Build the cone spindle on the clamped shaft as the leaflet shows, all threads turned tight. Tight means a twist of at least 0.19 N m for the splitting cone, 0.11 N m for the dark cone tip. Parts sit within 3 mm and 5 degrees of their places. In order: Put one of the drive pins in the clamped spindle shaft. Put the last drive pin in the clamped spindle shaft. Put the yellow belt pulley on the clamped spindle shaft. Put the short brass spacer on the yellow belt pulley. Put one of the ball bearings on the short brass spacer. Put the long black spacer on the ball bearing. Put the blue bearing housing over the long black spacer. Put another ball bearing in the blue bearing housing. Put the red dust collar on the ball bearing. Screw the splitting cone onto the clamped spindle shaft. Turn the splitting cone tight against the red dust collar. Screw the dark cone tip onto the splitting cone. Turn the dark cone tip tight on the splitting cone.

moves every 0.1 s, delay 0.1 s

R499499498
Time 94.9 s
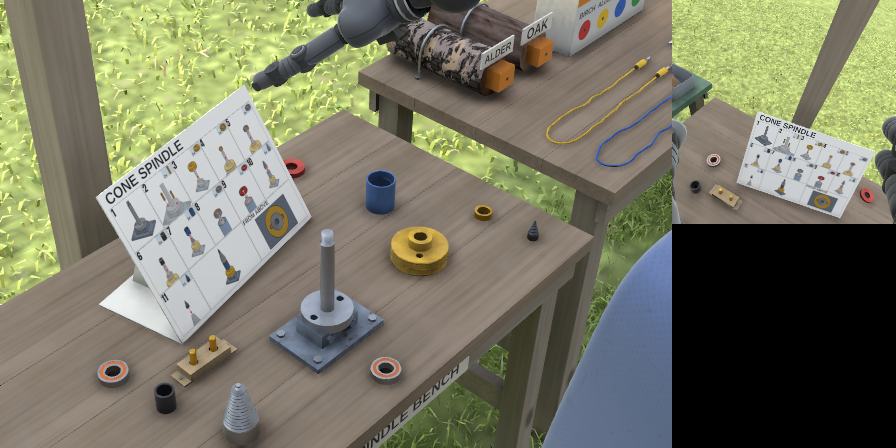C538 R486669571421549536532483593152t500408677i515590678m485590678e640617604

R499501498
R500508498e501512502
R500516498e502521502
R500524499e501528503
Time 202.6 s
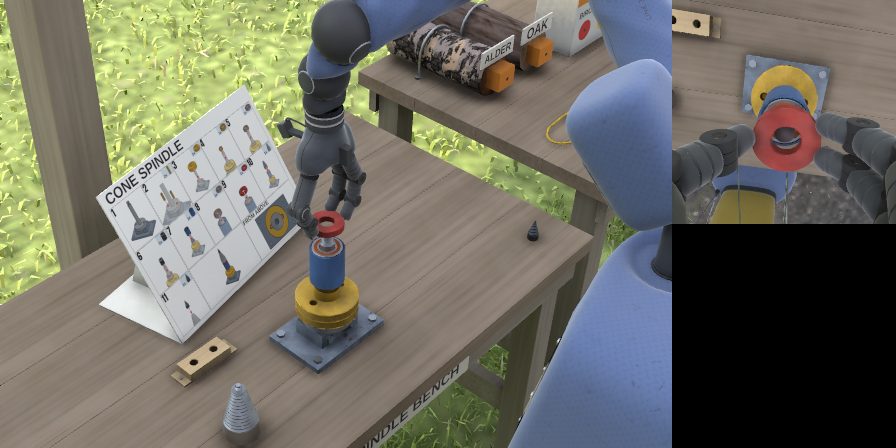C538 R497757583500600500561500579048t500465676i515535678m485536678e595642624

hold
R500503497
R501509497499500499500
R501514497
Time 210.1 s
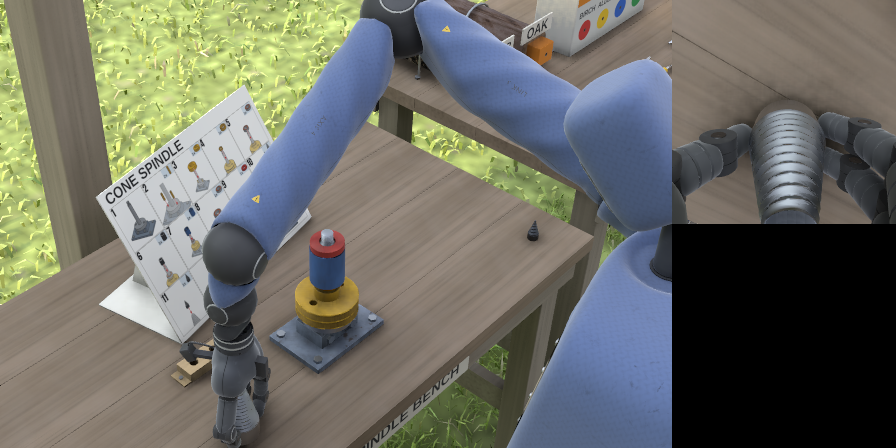C538 R465816525500600500526500596048t500465676i515536678m485535678e527675596

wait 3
R500488499
R500476500500499500500
R501459502500496500500
R503444505500494500500
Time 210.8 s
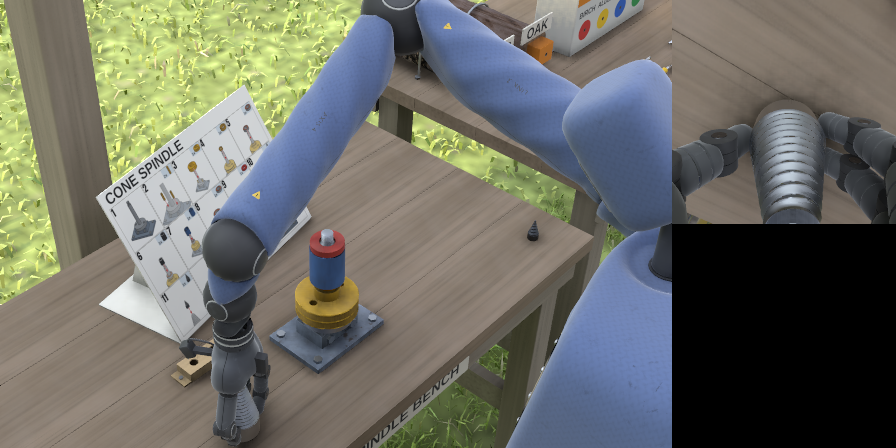C538 R465813526500600500526500597047t500465676i515536678m485535678e528672597

R507438510500492500500
R510441514500492500500
R513445521500492500500e533465510
R515447526500492500500e537465511
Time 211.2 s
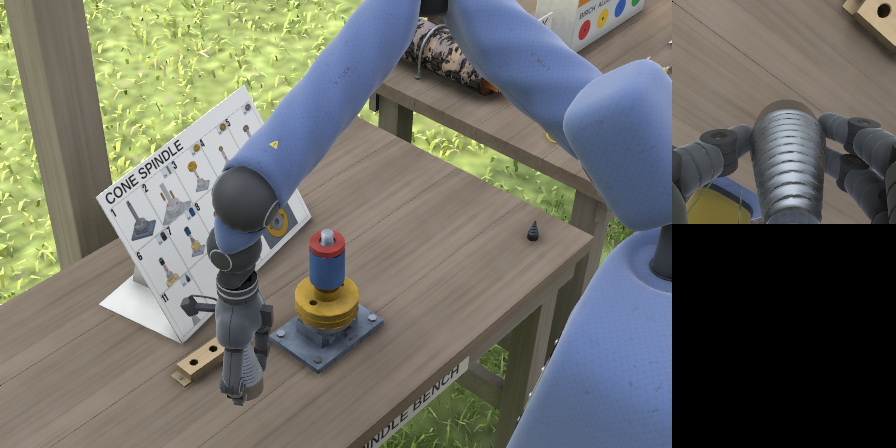C538 R468791530500600500516500599047t500465676i515536678m485535678e538658599

R518451530500492500500e540468513
R520454532500492499500e542472514
R522458535500492499500e543476515
R523462537500492500500e545479515
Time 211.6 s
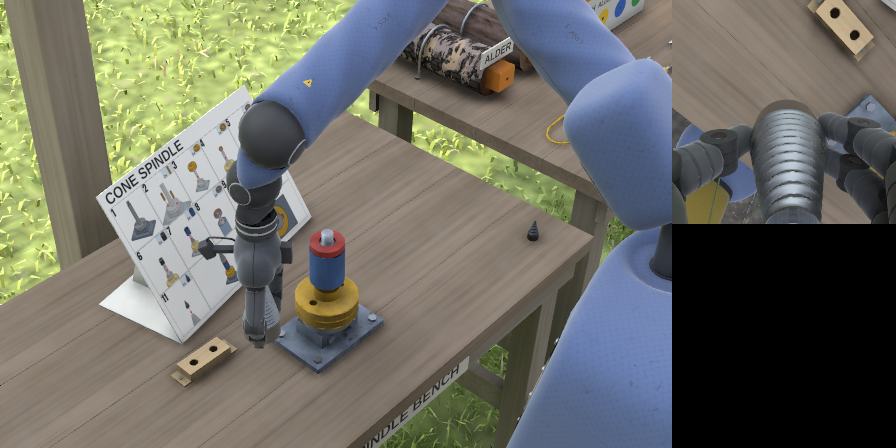C538 R476770544500600500503500600047t500465676i515536678m485535678e559642607

R524465540500492500500e546481515
R525469542500492500500e547485515
R526472543500492500500e546488514
R527476543501492500500e545491513
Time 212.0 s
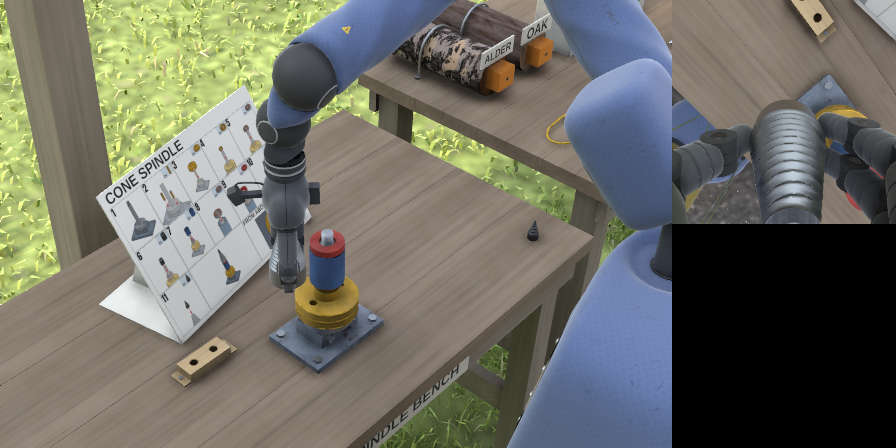C538 R485760559499600499493501600047t500465676i515536678m485535678e575636613

R527482542501492499500e541494512
R525488539501493499500e536498512
R518496529500495500500e526502510
R510501517500496500500e513504507
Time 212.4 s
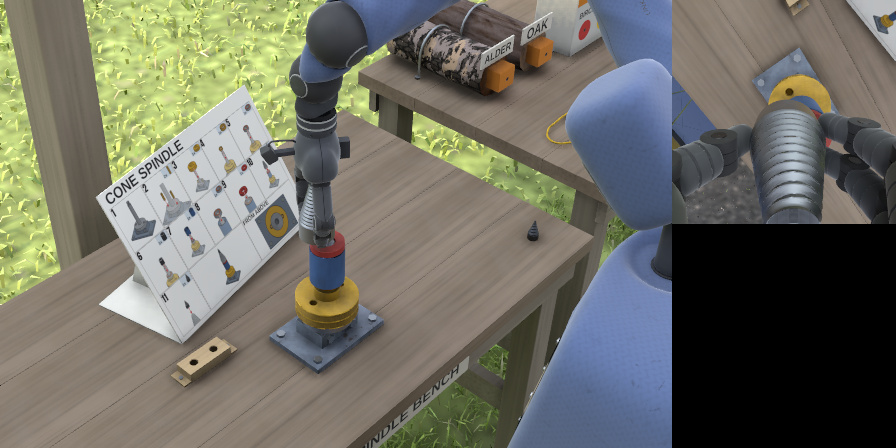C538 R497753579500600499480500598047t500465676i515536678m485535678e596634620

R504501507e503504503
Re499500500
hold
R500495498501500500500
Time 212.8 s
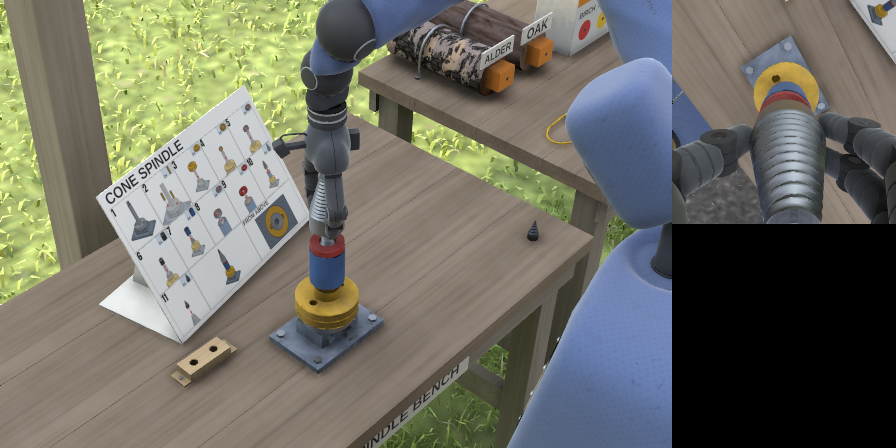C538 R499755583500600499478501598047t500465676i515536678m485535678e597635621

hold
R501499498501500500500
R501502497502500500500
R500503497
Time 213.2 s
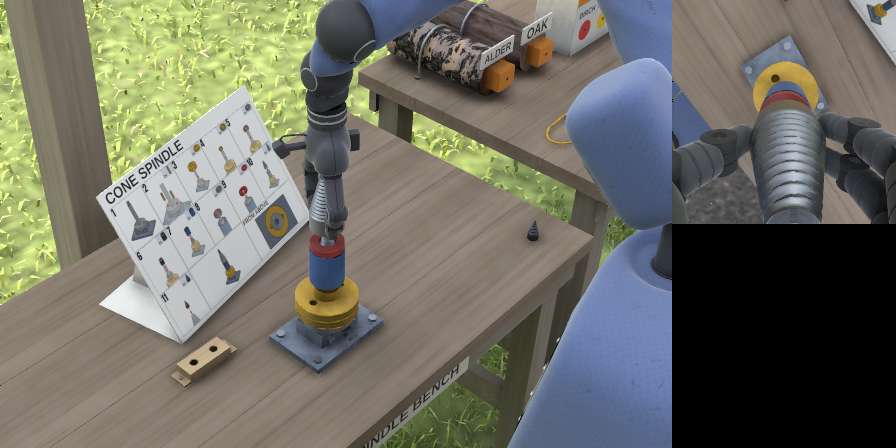C538 R499756583500600500478500598047t500465676i515536678m485535678e596635621

R500501498501500499500e495501499
R500500499e497502500
R500500498e498503501
R500500498e499503502
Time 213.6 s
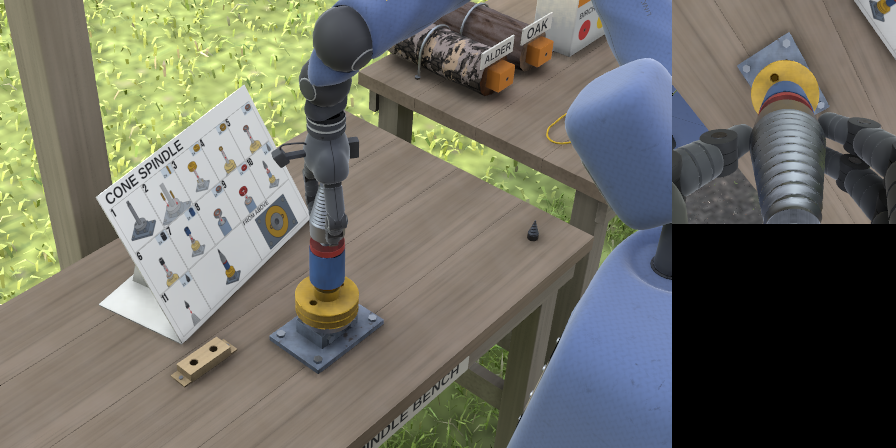C538 R499759582501600501478499597047t500465676i515536678m485535678e594636620

R500500498e499502502
Re500502502
hold
hold
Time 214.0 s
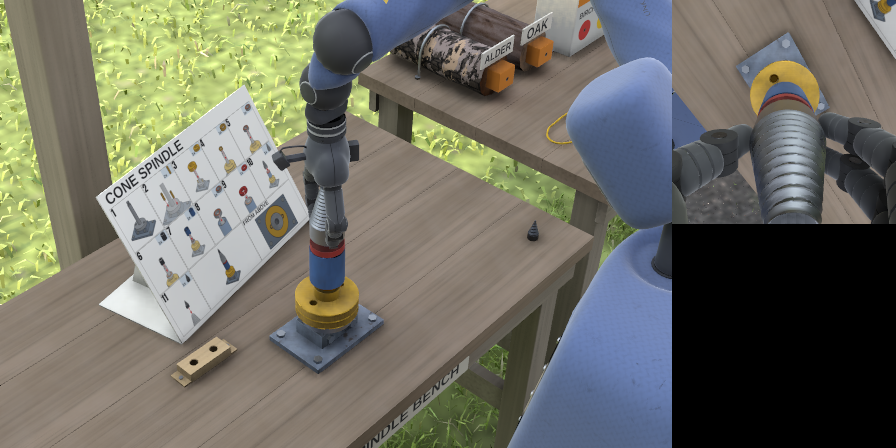C538 R499760582501600502478498597047t500465676i515536678m485535678e593636621

R500495499500500500500
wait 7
R500497498500512500500t500532489i500474492m500474492
R499498498500524500500t500529490i500476493m500476493
R499499498500535500500t500527491i500477493m500477493
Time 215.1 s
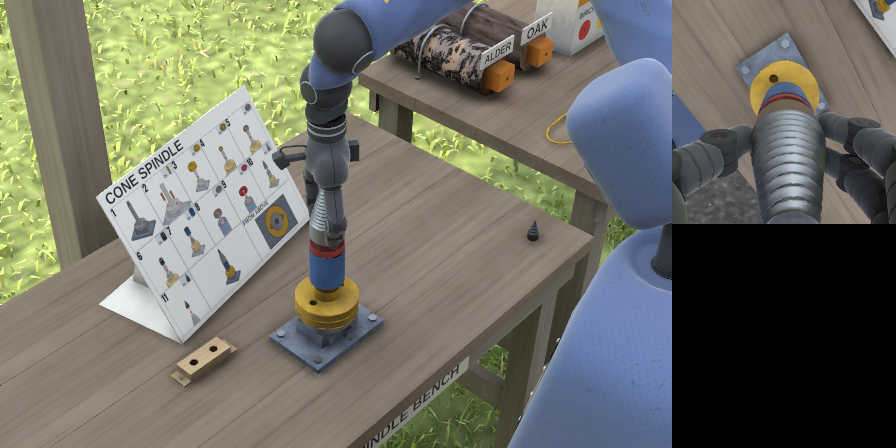C538 R499760582500600502484499599047t500465676i515536678m485535678e594637621

R499499498501541500500t500526492i500478494m500479494e496511506
R498499498500545499500t500525492i500479494e496511505
R498499498500545499500t500524492m500480494
R498499499501545500500t500524493e498512506
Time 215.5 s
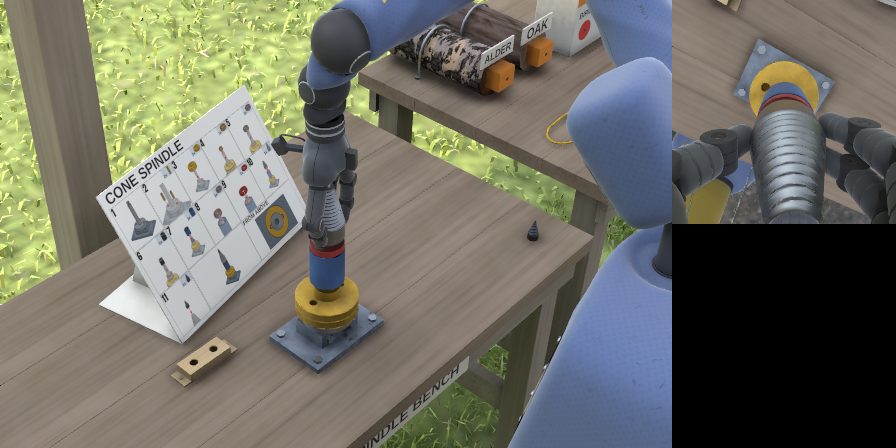C538 R498760582501600501539499592048t500465676i515536678m485535678e593640623

R499499499501544500500e499510506
R499499499501544500500e499509505
R499499499500545500500e499497497
R499499499500545499500e500494496
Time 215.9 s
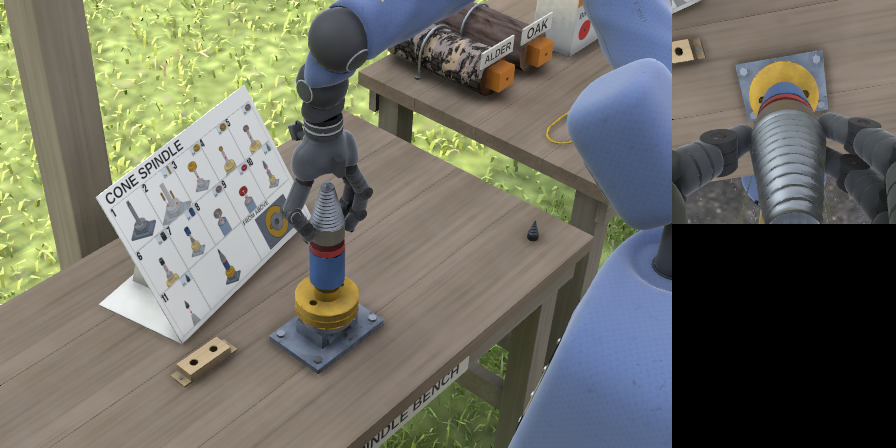C538 R498760582501600500587499549048t500465676i515536678m485535678e593644625

R499499499501545499500e499501500
R499499500501545500500e500509505
R499499500501545500500
R500499500500545499500e500510506
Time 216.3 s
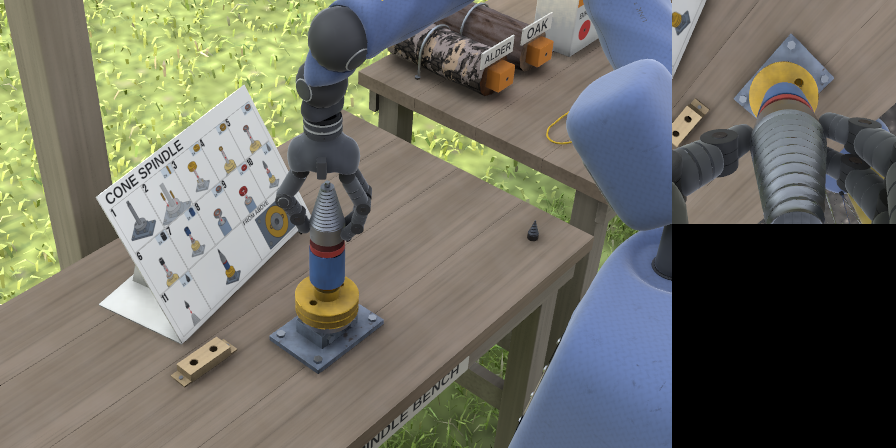C538 R497760583500600499598499478048t500465676i515537678m485535678e594645626

R500499500500545499500e501496498
R500499499500545499500e502493496
R500499499501545499500e502501501
R501499500500545500500e502509505
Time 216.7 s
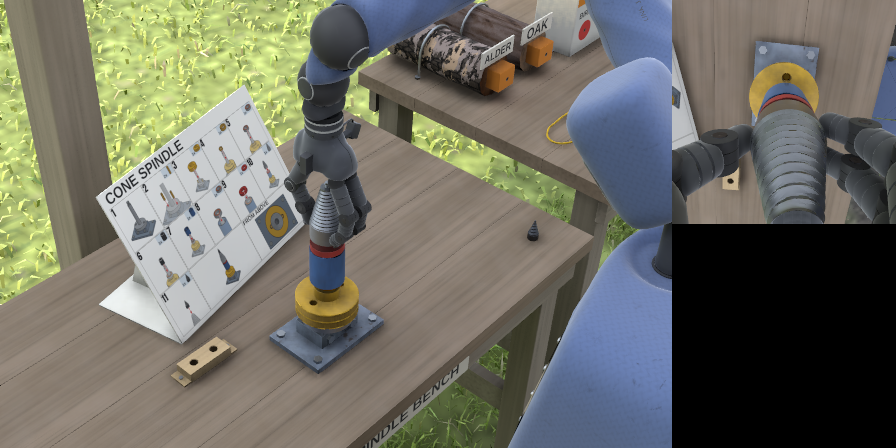C538 R498760583500600499564499423048t500465676i515537678m485535678e594644626

R501499499500544500500
R501499499500544500500e501512507
R501499499500545499500e501500500
R501499499500545499500e501492496
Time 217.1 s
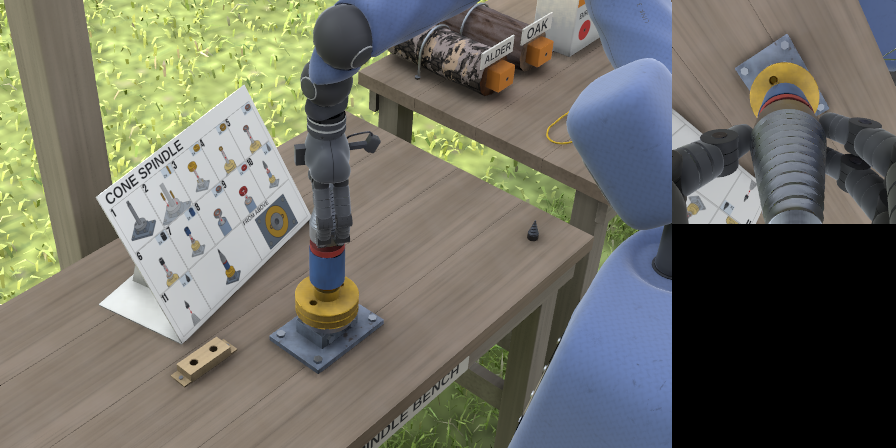C538 R498760584499600499505499400048t500465676i515537678m485535678e595646627

R501499498500544500500e502497499
R501499498500544500500
R501499499500545500500e501510505
R501499498500546500500e501508504
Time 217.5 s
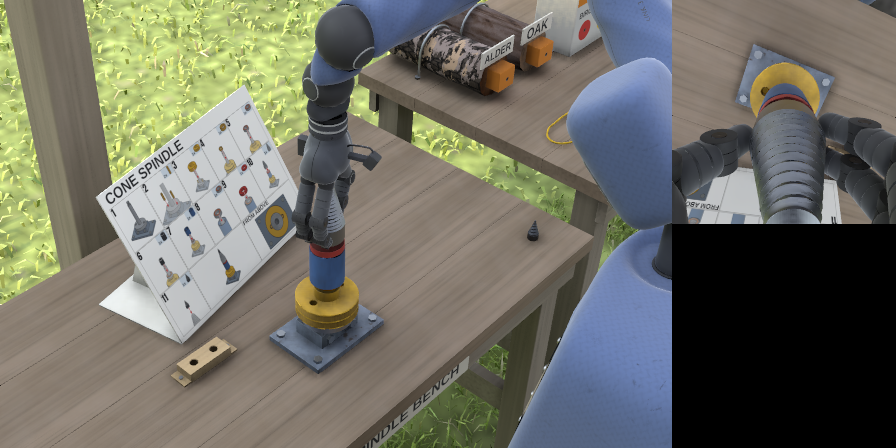C538 R498760584499600500451499413048t500465676i515536678m485535678e596645627

R501499498500546500500e501494496
R501499498500545500500e500492495
R501499497501545500500e499500500
R501499498500544500500e499508504
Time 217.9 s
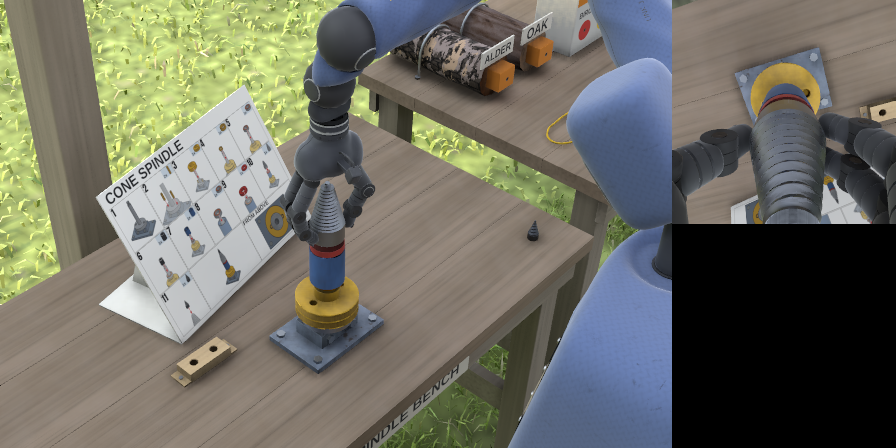C538 R499760583499600500408499462048t500465676i515536678m485535678e596644626

R501502498500544500500t500518495i500485497m500485497
R501502497500539500500t500506499i500495499m500495499e499508504
R500502498500530500500t500499500i500501500m500501500
R500502498500517500500t500498500i500502500m500502500
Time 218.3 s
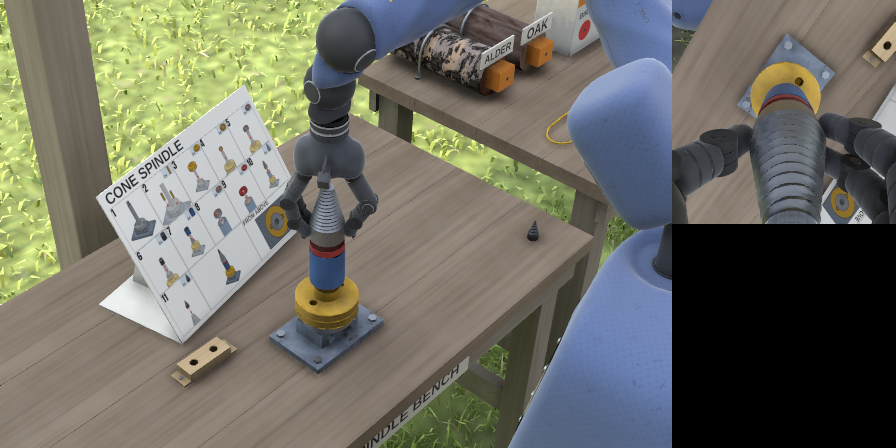C538 R499761583499600501403499522049t500465676i515536678m485535678e595646627

Rt500497500i500503500m500503500
Rt500497500i500504500m500504500
R500499498501500500500t500497500
Rt500497500i500501500
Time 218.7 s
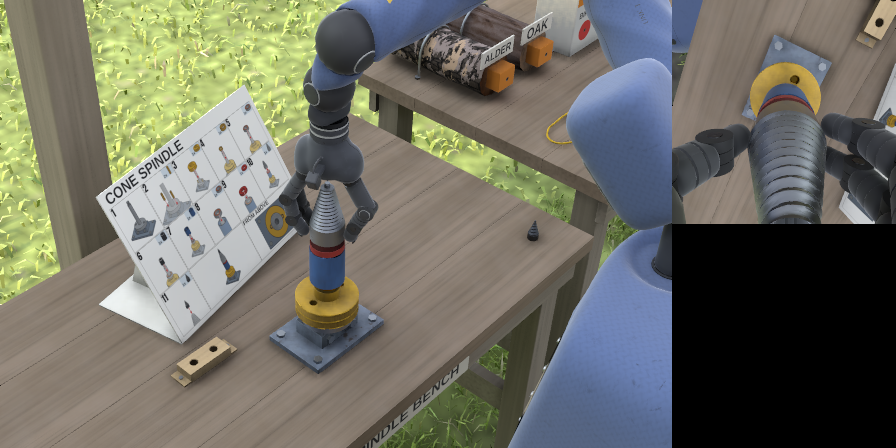C538 R499762583499600501407499537055t500461676i515540678m485538678e595647628

hold
hold
hold
R501499499
hold
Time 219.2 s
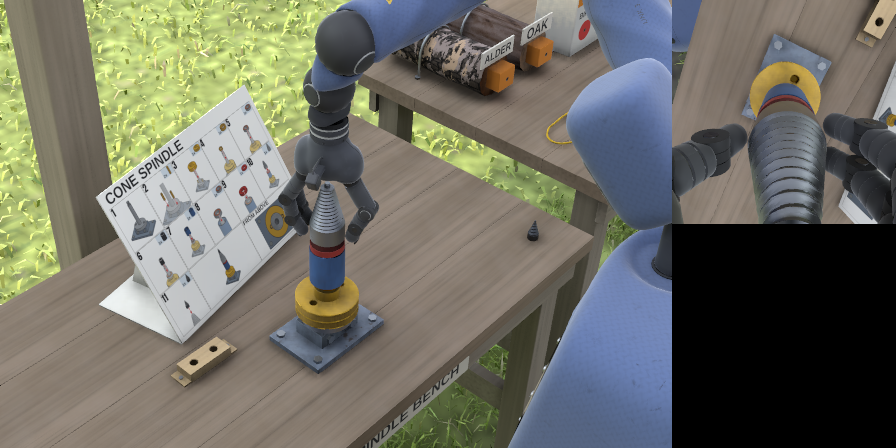C538 R499761583499600502407498537060t500458676i515541678m485540678e594647627

hold
hold
R500498499500488500500
R500498499500476500500e503498500
R500498500499465500500
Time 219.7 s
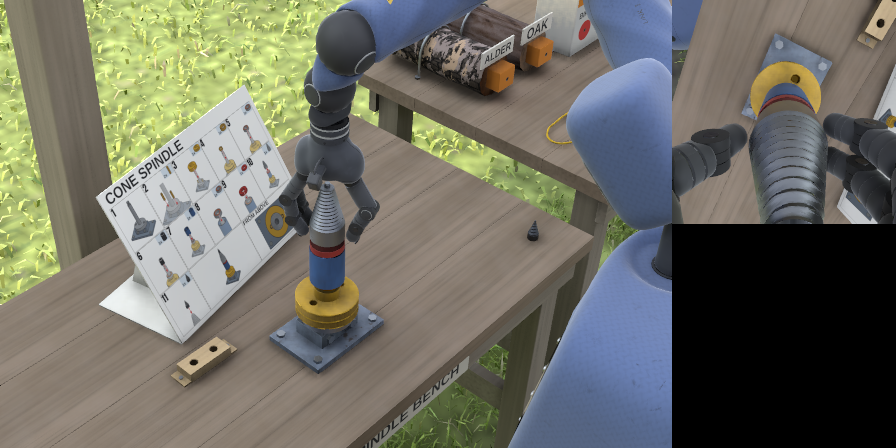C538 R499761583499600501405499531060t500458676i515541678m485540678e595647627

R500499499499458500500e503495498
R500499500500456500500
R500498500500456500500e502494497
R499498499500455500500
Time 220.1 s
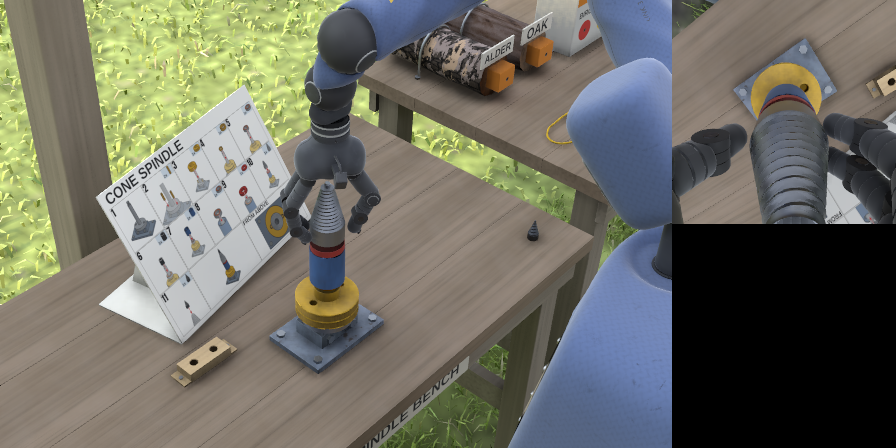C538 R499761584499600500405499468060t500458676i515541678m485540678e596643626

R499499499500455500500e501494497
R499499499500455500500
R499498499499455500500e501494496
R499498499499455500500
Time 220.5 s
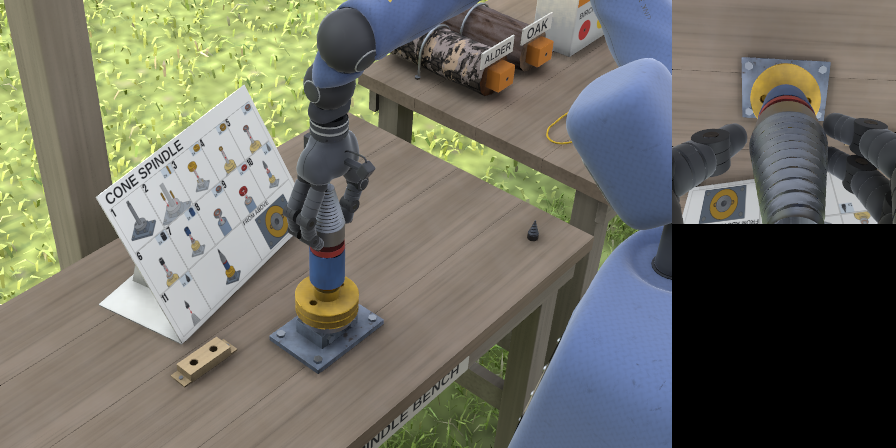C538 R499761584499600499444499417060t500458676i515541678m485540678e596640624

R498498499500455501500e500493495
R498499498500455501500
R499499498500455500500e497492494
R499498498500455500500
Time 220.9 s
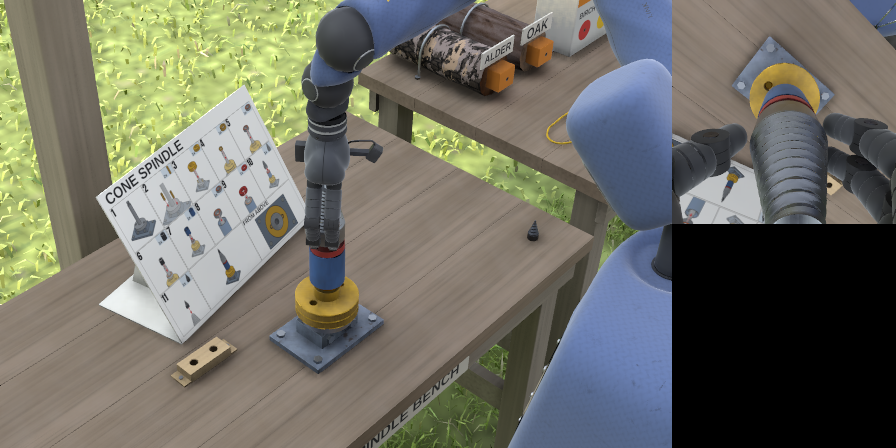C538 R498761584499600499498499400060t500458676i515541678m485540678e596638622

R499498498500455500500e498491494
R500499498499455500500
R499498497499455500500e497491493
R499498497500455501500
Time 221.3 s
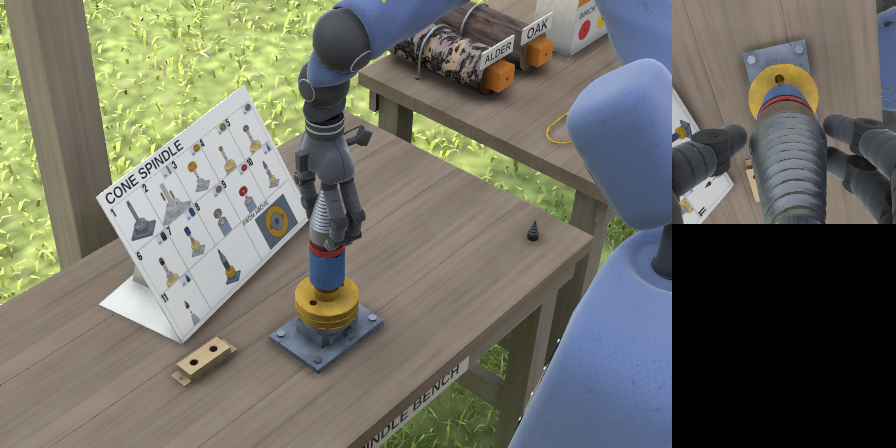C538 R498761583501600498565498424060t500458676i515541678m485540678e594633618

R499498497500455501500e497489491
R501499497500455500500
R501498497500455500500
R500498497500455500500
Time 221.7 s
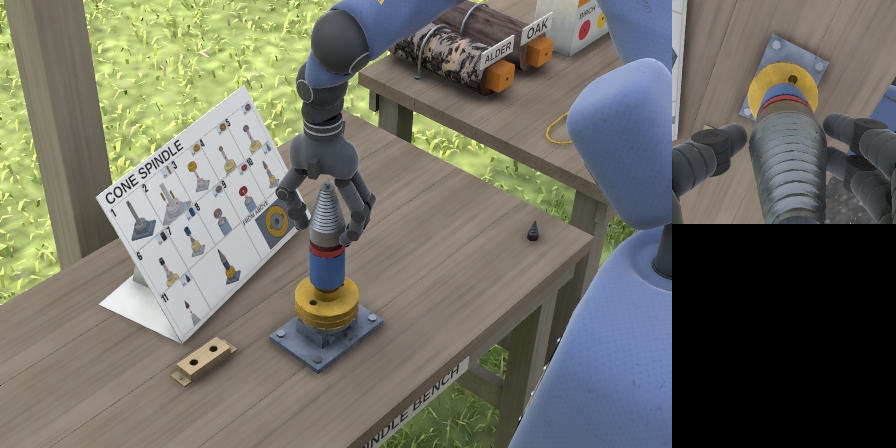C538 R498761583501600499598498480060t500458676i515541678m485540678e592628614

R501499498499455500500e499503502
R501499498499455500500
R501499498499456501500
R501498498500455501500
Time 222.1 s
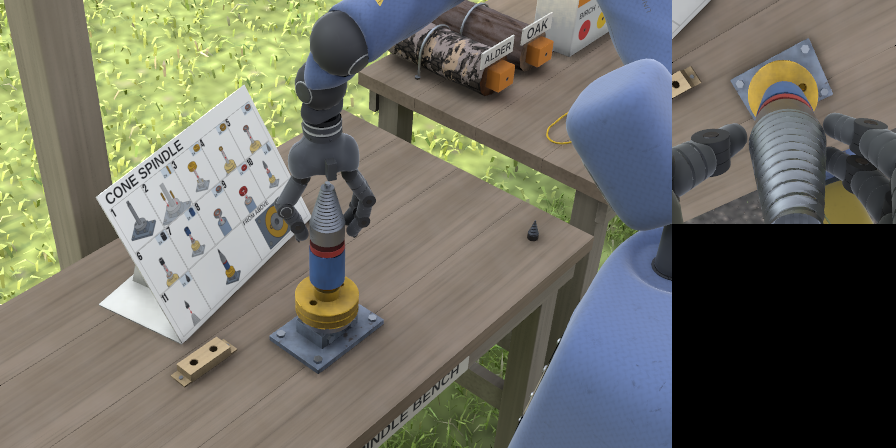C538 R498761583502600499593498536060t500458676i515541678m485540678e592628614

R501498497500455500500e500502502
R501498497500455500500e500508507
R501499499500457500500t500504500i500496500m500496500
R501499500500462500500t500505500i500495500m500495500
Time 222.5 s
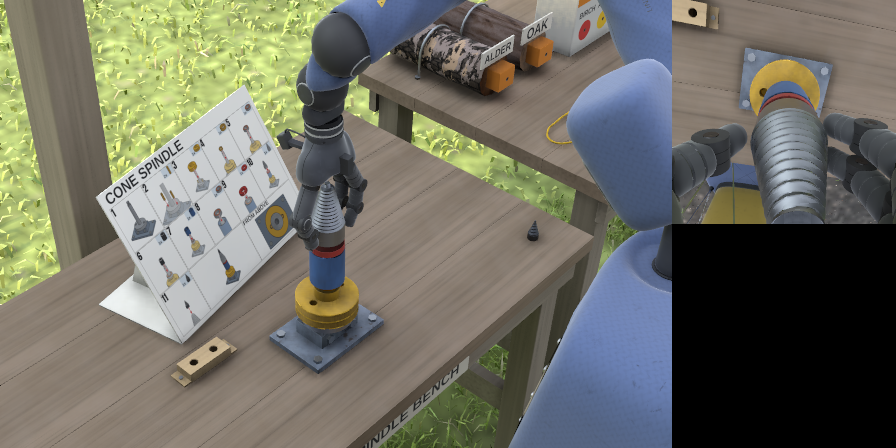C538 R498761582502600501552499586060t500458676i515541678m485540678e592627613

R501498498500470500500t500505500i500495500m500495500
R501498498500483500500t500505500i500495500m500495500
Rt500504499i500496499m500497499
R499499498500499500500t500513497i500489498m500490498
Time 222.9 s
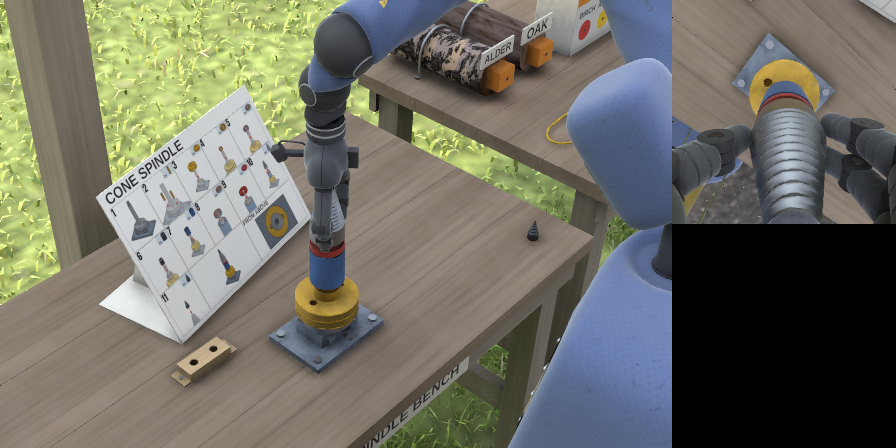C538 R499761582501600501510498599051t500463677i515538678m485536678e592626612

Rt500522494i500482496m500484496
R499498498500502500500t500524492i500480495m500482495
R499498499500511500500t500524492i500478495m500480495e501503502
R499498499500523500500
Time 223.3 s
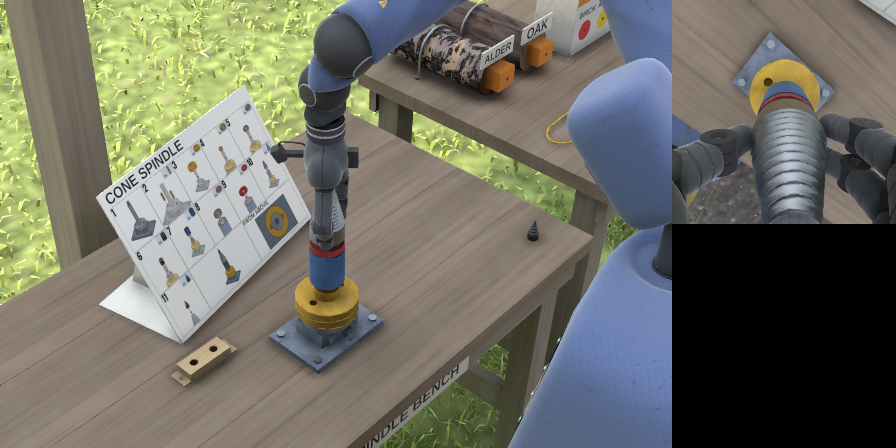C538 R499761582501600501511499599048t500465676i515537678m485535678e592626612

R499498499501535500500
R498498499501542500500e500510509
R498498499500544500500
R498498499500544500500
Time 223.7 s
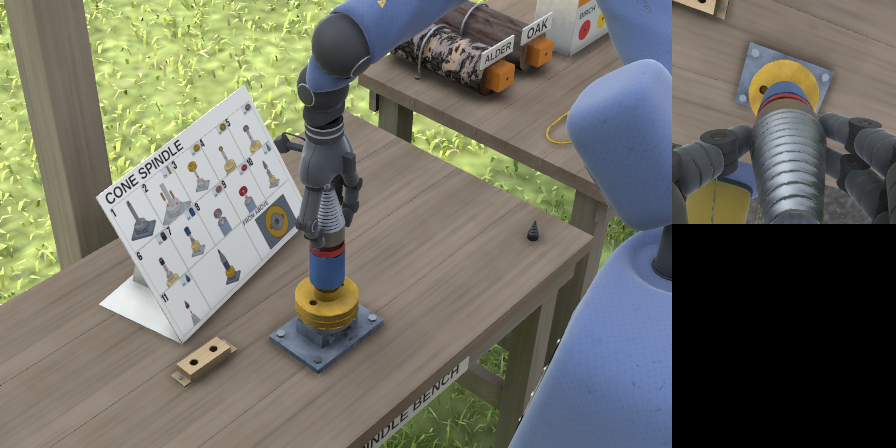C538 R498761582502600501560498580048t500465676i515537678m485535678e592630615

R499498500501545500500e501511509
R499498500501545500500
R499498500501545500500
R499498501501544500500e501511508
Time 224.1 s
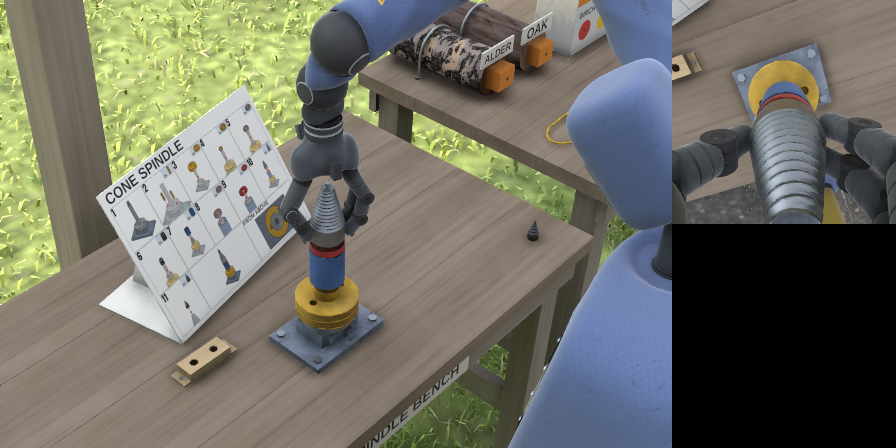C538 R498761582501600500594499535048t500465676i515537678m485535678e593633618

R500499501501545499500
R500498501500545499500e501510507
R500498501500545500500
R501499501501544500500
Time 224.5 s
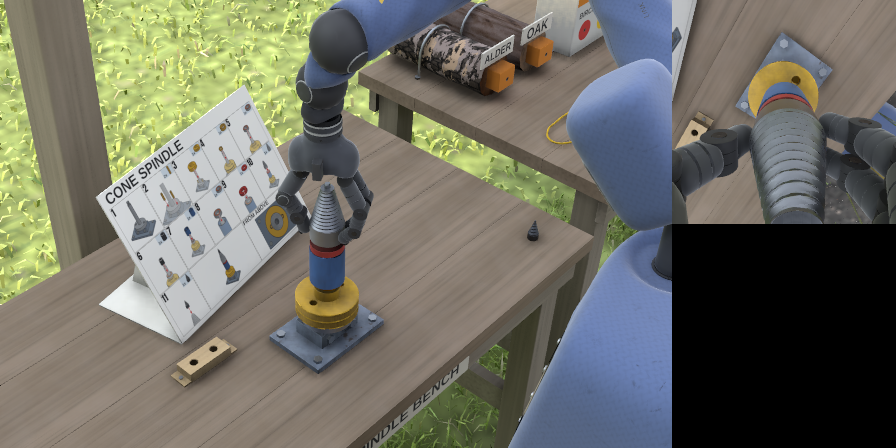C538 R497761583501600498593499464048t500465676i515537678m485535678e594639622

R501499501501545499500e502511508
R501498501501545499500
R502498500501544499500e503508506
R502499500500544499500
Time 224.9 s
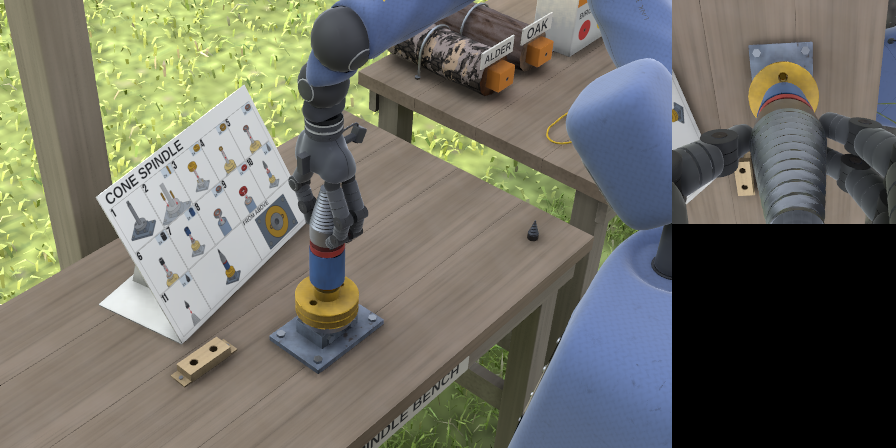C538 R497761583500600498559499419048t500465676i515537678m485535678e595642624

R502499500500544500500
R503498500501545500500e503509506
R503499499501544499500
R502499499500545499500e501504502
